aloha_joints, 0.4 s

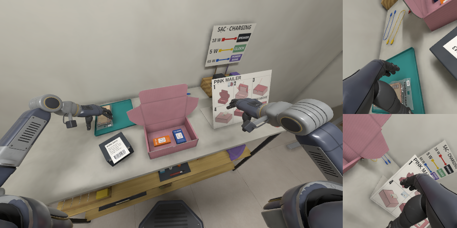R joints 86 70 -67 127 61 -76 14, 438 -305 212, 26 -14 -96, 94 26 22, 96, tips 15 -12 123, 21 106 124, 4 106 125, -13 107 122, -28 104 102. L joints 72 70 -74 84 85 -71 -46, 522 369 105, 9 14 -99, -67 74 4, 96, tips 15 12 123, 21 -106 124, 4 -106 126, -13 -107 122, -28 -105 102. Torso joints 588. Base. Camera 112 -3 590, 69 -3 -73, -4 -100 0
[1.259, 1.227, -1.287, 1.459, 1.486, -1.245, -0.796, 1.00, 0.015, 0.012, 0.123, 0.021, -0.106, 0.124, 0.004, -0.106, 0.126, -0.013, -0.107, 0.122, -0.028, -0.105, 0.102, 1.500, 1.216, -1.170, 2.218, 1.060, -1.321, 0.248, 1.00, 0.015, -0.012, 0.123, 0.021, 0.106, 0.124, 0.004, 0.106, 0.125, -0.013, 0.107, 0.122, -0.028, 0.104, 0.102, 0.588, 0.000, 0.000, 0.000]

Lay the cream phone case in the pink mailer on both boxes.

[0.914, 1.344, -1.195, 0.822, 1.650, -1.370, -1.368, 1.00, 0.015, 0.012, 0.123, 0.021, -0.106, 0.124, 0.004, -0.106, 0.126, -0.013, -0.107, 0.122, -0.028, -0.105, 0.102, 1.501, 1.218, -1.167, 2.220, 1.065, -1.323, 0.249, 1.00, 0.015, -0.012, 0.123, 0.021, 0.106, 0.124, 0.004, 0.106, 0.125, -0.013, 0.107, 0.122, -0.028, 0.104, 0.102, 0.588, 0.000, 0.000, 0.000]
